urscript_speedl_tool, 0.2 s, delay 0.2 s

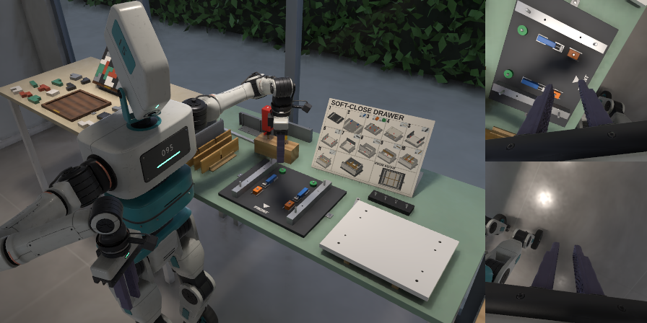R -294 813 647, 0 100 0, -33 0 -94, 25. L 104 813 1246, 0 100 0, -11 0 -99, 43. Base. Camera 1027, -2 56 83, 100 4 0

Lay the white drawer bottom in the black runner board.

speedl(in_tool([0.000, 0.000, 0.000, 0.00, 0.00, 0.00]), a=5) # right
rq_move(206) # right
speedl(in_tool([0.000, 0.000, 0.000, 0.00, 0.00, 0.00]), a=5) # left
rq_move(169) # left
set_base([0.305, 0.000, 0.01])
